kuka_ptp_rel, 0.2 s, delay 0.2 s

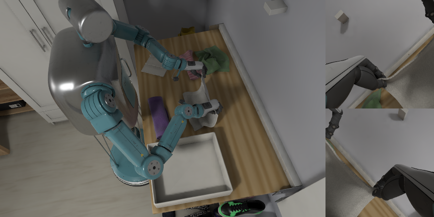R joints 28 39 -48 111 -5 -52 56, 530 -169 948, 43 6 -90, 89 14 43, 0, tips 15 35 125, 21 49 125, 5 47 125. L joints 44 28 -70 105 -12 -67 73, 531 74 947, 43 -4 -90, -90 9 -43, 0, tips 15 -37 126, 22 -53 126, 5 -49 126. Torso joints 389. Base. Camera 252 -715 1915, 2 55 -84, 98 -19 -11

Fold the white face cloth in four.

R: PTP_REL {A1 1.52, A2 -1.47, A3 -1.20, A4 -3.93, A5 -0.75, A6 1.18, A7 0.87}
L: PTP_REL {A1 0.33, A2 -1.49, A3 0.02, A4 -4.09, A5 -0.05, A6 1.99, A7 0.27}
